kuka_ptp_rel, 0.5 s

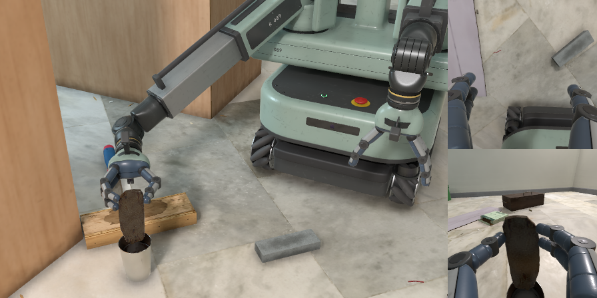R joints 26 64 227 97 -62 -27, 773 -282 218, 81 58 -11, 58 -81 2, 43, tips 0 -32 145, 12 27 146, -12 30 146. L joints 1 88 25 0 -88 89, 494 175 261, 0 0 -100, 0 -100 0, 126, tips 0 75 145, 12 -74 147, -12 -74 147. Torso joints 13. Camera 1444 253 830, -78 -38 -51, -44 90 0

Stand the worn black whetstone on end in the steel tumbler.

R: PTP_REL {A1 0.67, A2 -4.51, A3 26.6, A4 1.86, A5 -1.54, A6 -4.71}
R: GRIP(28.5)
